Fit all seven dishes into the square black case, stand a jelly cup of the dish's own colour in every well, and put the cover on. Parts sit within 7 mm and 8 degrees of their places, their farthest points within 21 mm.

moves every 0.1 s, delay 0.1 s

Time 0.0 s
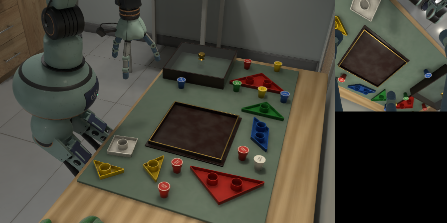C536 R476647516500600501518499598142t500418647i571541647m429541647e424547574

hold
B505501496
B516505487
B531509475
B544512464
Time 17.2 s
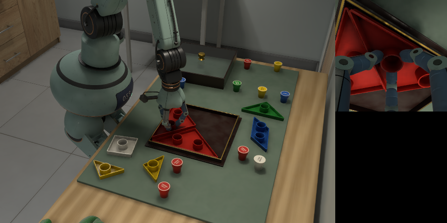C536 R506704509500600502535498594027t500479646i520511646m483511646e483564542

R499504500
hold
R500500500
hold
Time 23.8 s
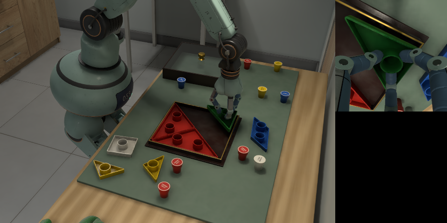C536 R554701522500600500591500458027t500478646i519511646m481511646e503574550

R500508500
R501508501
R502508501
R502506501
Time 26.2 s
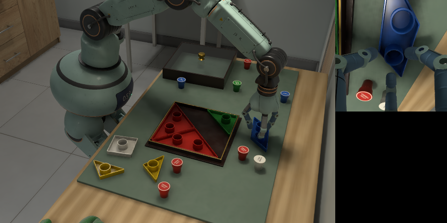C536 R581702499499600501582501443046t500469646i527516647m473515646e516598538

hold
hold
R500500500
Rt500504500i496498500m504498500
R500504500
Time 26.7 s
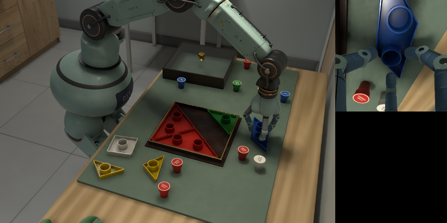C536 R581702499500600500582500443046t500469646i527516647m473515646e516599538

R500508500t500504500i496498500m504498500
R500509500t500504500i496497500m504498500
R500507500t500504500i496497500m504498500
Rt500504500i496497500m504498500
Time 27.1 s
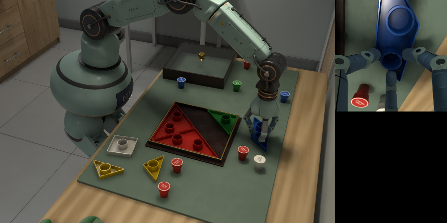C536 R581705499500600500582500443035t500475646i522513647m478513646e516600538

Rt500504500i496498500m504497500
Rt500504500i499500500m499500500
Rt500505498i492495496m508495496
Rt500512494i483491491m516490491
Rt500517491i477487486m523486486
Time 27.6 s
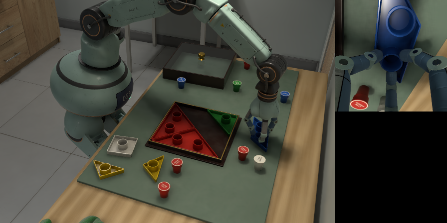C536 R581706499500600500582500443029t500478646i519511646m480512646e516600538

Ri478487487m522487487
R500495500i479488488m522487488
R497488499500501500500
R489479497
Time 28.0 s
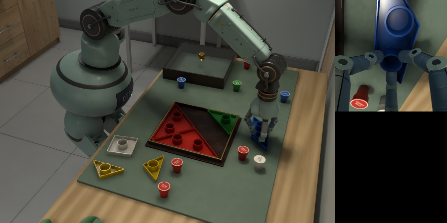C536 R580703498500600500582500442027t500479646i518510646m481512646e516599538

R478473494500502500500
R464473491501503500500
R453479488501504500500
R447486486500504500500
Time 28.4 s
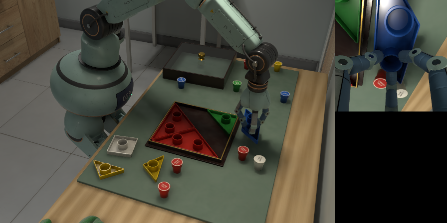C536 R567693495500600501579500439027t500478646i518510646m481512646e506585538

R446492485500504501500
R453502487500504501500
R462510489500503501500
R477513494500502501500
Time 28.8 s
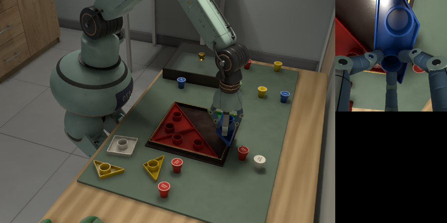C536 R545694488500600501576500435027t500478646i518510646m481512646e497577536

R490513498
R497509500
hold
hold
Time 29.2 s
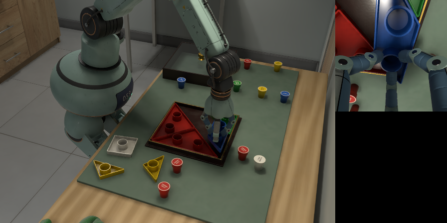C536 R543697488500600501575501434027t500478646i518510646m481512646e497578535

hold
R500502500500501500500
R500505499500503500500i478489488m521486488
R500507499
R500508500
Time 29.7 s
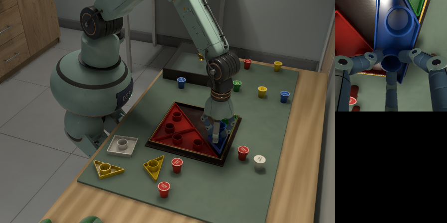C536 R543699488500600500574501432027t500478646i518510646m481512646e497579534

R500508500
R500508500
R501508499
R502508499
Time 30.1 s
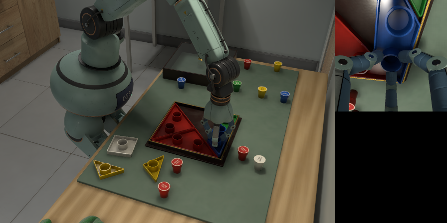C536 R543703488500600500574501432027t500478646i518510646m481511646e499581533

R501506500
R500504500
hold
hold
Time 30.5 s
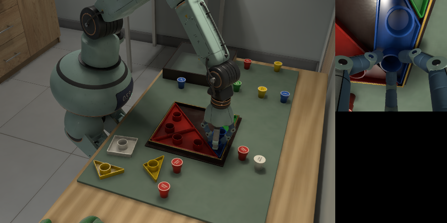C536 R544704488500600500574501432028t500478646i518510646m481512646e499582533

R500500500t500513494i484492492m516489492
Rt500504498i494497498m506496498
R500499500t500499500i501500500m499500500
R500498500t500497500i503502500m498502500
R500493500t500496500i504503500m496502500
R497488499t500493500i507504500m494503500
R483482495
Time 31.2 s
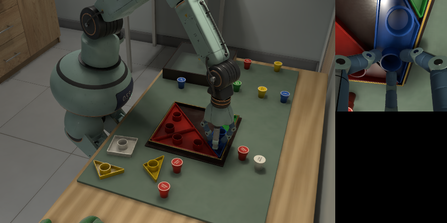C536 R543702488500600500574501432035t500474646i522513646m478513646e498580534

R468480490
R453485485500501500500
R443492482
R438496480500501501500
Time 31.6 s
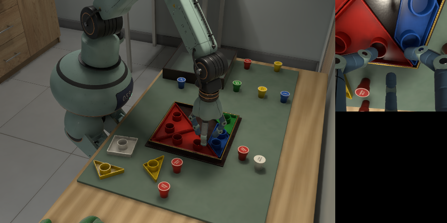C536 R528695483500600500573500432046t500469646i527515646m473515646e488572533

R439499481500502501500
R438500481
R438500480500501500500
R437500480500501500500
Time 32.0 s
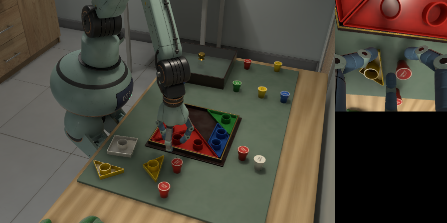C536 R501695474500600500572500430046t500469646i527515646m473515646e477569529

R439500481500502501500
R438501481
R440503481500501501500
R444509482
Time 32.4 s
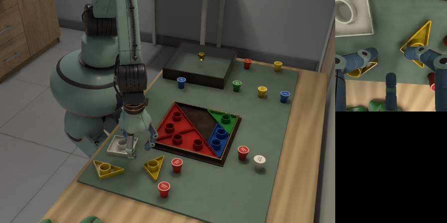C536 R471695464501600501570500429046t500469646i527515646m473515646e465569523

R451514485500501501500
R468516490
R485515495
R496509498
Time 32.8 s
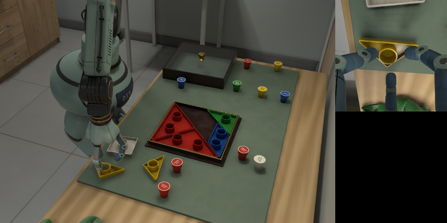C536 R456701460500600501569500428046t500469646i527515646m473515646e459573516

hold
hold
R501504501t500503500i496498500m504498500
R501508500
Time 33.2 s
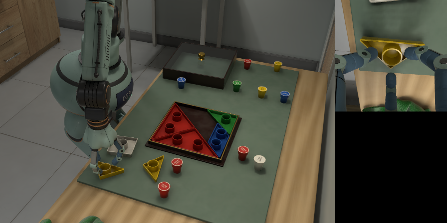C536 R456703460500600501569500428045t500470646i527515646m474515646e459573515

R501509500t500503501
R501507500t500503500i496498500m504498500
R500504500t500504500m504498500
R500501500t500505500i496498500
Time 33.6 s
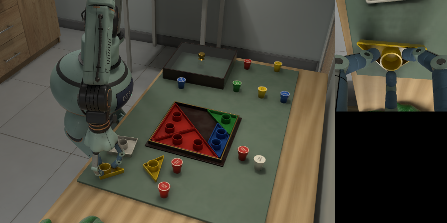C536 R457705459500600501569500428036t500473646i522513646m478513646e460575514

Ri496498500m503498500
Rt500504500i501500500m503498500
Rt500502499i497498499m503498499
Rt500507497i490494496m509495496
R500500500t500509496i487492494m512493494
R501495501
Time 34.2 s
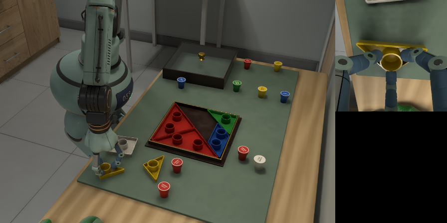C536 R457706460500600501569500428029t500477646i520512646m481511646e460575514

R504488504m511494495
R513482515
R522479526t500509496
R531482536i488493494m511494495
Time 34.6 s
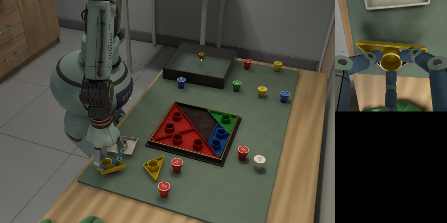C536 R462699466500600500570500428028t500478646i520511646m481511646e462569521

R537487543t500510496i487493494m512494495
R541492546t500511496i486491493m514492494
R541494547t500512495i484490492m515491493
R541495547m516491492
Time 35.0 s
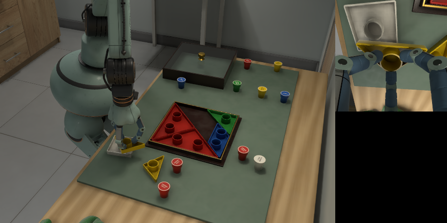C536 R478694485499600500569500428028t500478646i520511646m482511646e469561535

R541495547
R540495546m515492492
R541495547
R541496547
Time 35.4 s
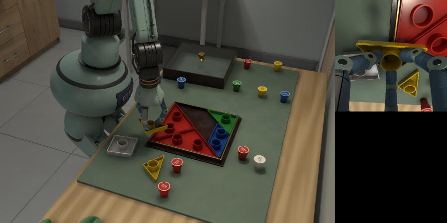C536 R493692503499600500569501428028t500478646i520511646m482511646e474557548

R540496546501501499500
R541496546
R541498547
R538505544
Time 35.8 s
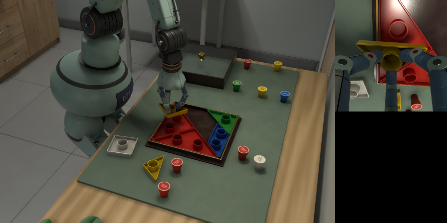C536 R510691523499600500569501427028t500478646i520511646m482511645e478555558

R533511537
R522514524
R511514511
R504509503
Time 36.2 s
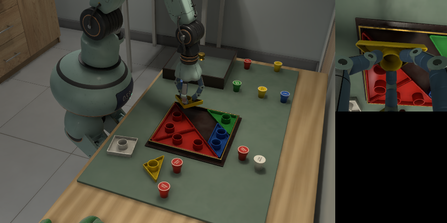C536 R521695537499600500569501427028t500478646i520511646m482511645e485558559

hold
R500500500
hold
hold
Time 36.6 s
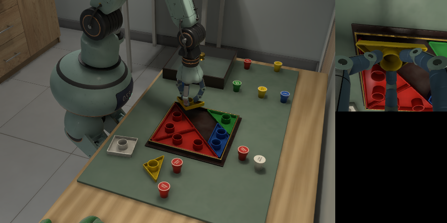C536 R522697537500600501569501427028t500478646i520511646m482511645e485558559

R500503499
R500506498501501499500
R500507498
R499507499
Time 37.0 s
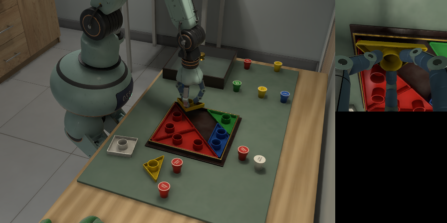C536 R522699537500600502568501427028t500478646i520511646m482511645e486559558

R500508501
R500508501
R499508501
R498508502
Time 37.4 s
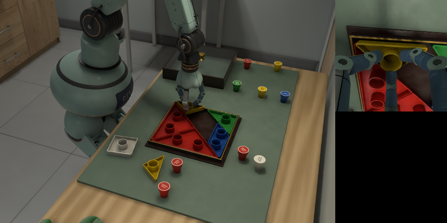C536 R522702537500600501568501427028t500478646i520511646m482511645e489561556

R499506502t500513494i483491491
R500504501
R500502500m514491493
hold
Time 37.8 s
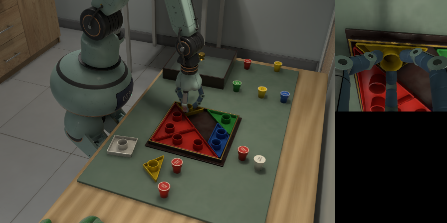C536 R521704537500600501568501427028t500478646i519511646m482511645e490562556

hold
Rt500506498i491495497m507495497
R500500500t500501500i499500500m501500500
R500499500t500498500i502501500m498501500
R500498500t500496500i503502500m497502500
R499494500t500493500i505503500m494503500
R497489498t500493500i505503500m493504500
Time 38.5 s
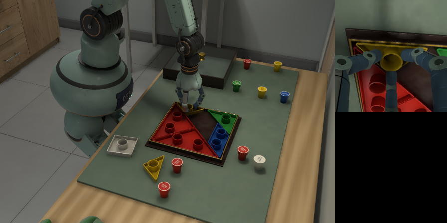C536 R521703537500600501568501427034t500475646i522513646m479512646e489561556

R488483490t500496500
R478480480
R466484469500500501500
R457491462
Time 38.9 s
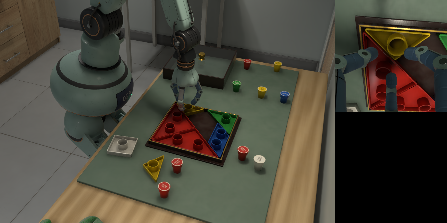C536 R515696531501600502568501427046t500469646i526515646m473516646e480557556

R453497460500499501500
R452499459
R453500459499499501500
R453501459
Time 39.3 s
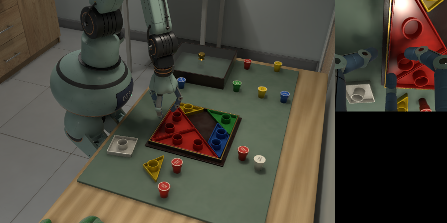C536 R492694512501600502569501428046t500469646i527516646m473516646e473556549

R453502458
R453504459499499501500
R457510463
R464514468
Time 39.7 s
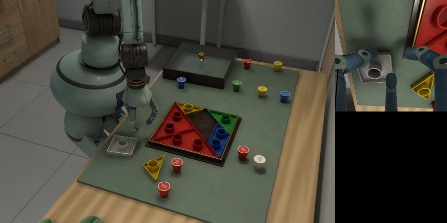C536 R475695496501600502570501429046t500469646i527516646m473516646e467559538

R477516478
R488515489
R496510497
hold
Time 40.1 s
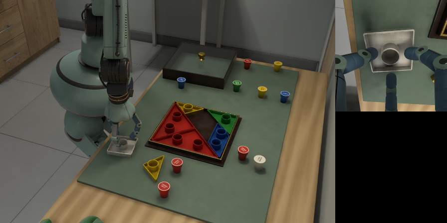C536 R467702488500600501570501429046t500469646i527516646m473516646e466563530

hold
hold
R500505501t500504500i496498500m503498500
R501510501500501500500
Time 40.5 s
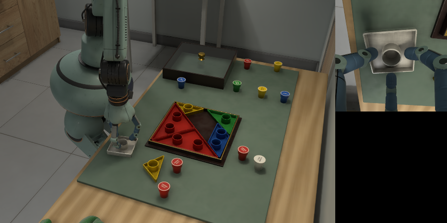C536 R467703488500600501570501429045t500470646i526515646m473516646e466564530

R501511501t500504500i496497500
R501508500t500504500i496497500m503498500
Rt500504500i496497500
R500501500t500504500i496498500m503498500
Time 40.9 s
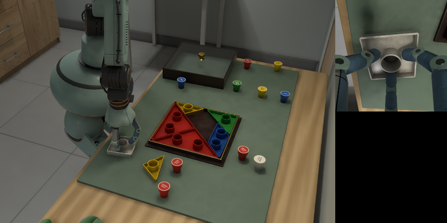C536 R467706489500600501569501428034t500476646i521512647m477514646e467566527

Rt500504500i496498500m503498500
Rt500504501i496498500m503498501
Rt500501500i497498499m502499500
Rt500506497i490494495m508495496
R500500500t500512494i484491491m515491492
